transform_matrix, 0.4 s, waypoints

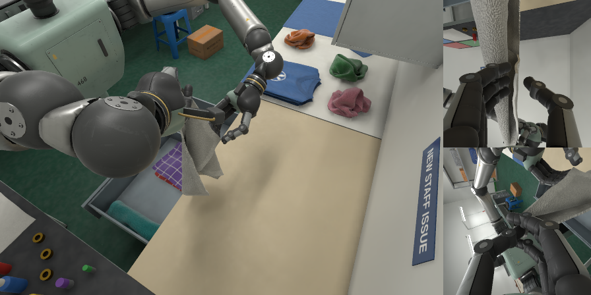R 580 -108 1302, -39 77 -50, 15 -48 -86, 0, tips 0 3 139, 23 -6 141, 0 19 150, -23 -4 141. L 622 -30 1111, -15 -92 -36, 96 -22 15, 20, tips 0 19 145, 23 -18 147, 0 -18 147, -23 -18 147. Base. Camera 832 -359 1592, -32 49 -81, 87 49 -4
right matrix: 0.908 0.152 -0.390 0.580 0.413 -0.480 0.774 -0.108 -0.070 -0.864 -0.498 1.302; gripper: 0.000; thumb: 0.000 0.003 0.139; index: 0.023 -0.006 0.141; middle: 0.000 0.019 0.150; ring: -0.023 -0.004 0.141
left matrix: 0.217 0.964 -0.152 0.622 0.329 -0.219 -0.918 -0.030 -0.919 0.149 -0.365 1.111; gripper: 0.020; thumb: 0.000 0.019 0.145; index: 0.023 -0.018 0.147; middle: 0.000 -0.018 0.147; ring: -0.023 -0.018 0.147
base: 0.000 0.000 0.000

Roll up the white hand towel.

right matrix: 0.908 0.152 -0.391 0.580 0.413 -0.480 0.774 -0.108 -0.070 -0.864 -0.499 1.302; thumb: 0.000 0.014 0.132; middle: 0.000 -0.005 0.141
left matrix: 0.217 0.964 -0.152 0.620 0.329 -0.219 -0.919 -0.042 -0.919 0.149 -0.365 1.107; thumb: 0.000 0.020 0.145
